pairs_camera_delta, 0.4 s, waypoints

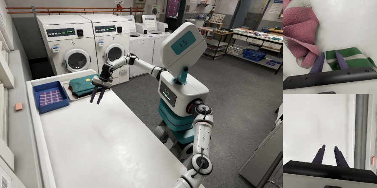R -334 55 1062, -39 91 12, -76 -24 -61, 39. L -9 626 622, -4 82 58, 92 -19 33, 45. Base. Camera 1731, 6 -82 -57

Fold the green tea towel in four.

R: position x=+0 y=+1 z=-1 rotation rx=+0.1 ry=+0.0 rz=+0.0 | L: position x=+4 y=+2 z=+4 rotation rx=-0.1 ry=+0.0 rz=+0.0 grip=-8 | base forward=+0 left=+0 turn_left=+0.0
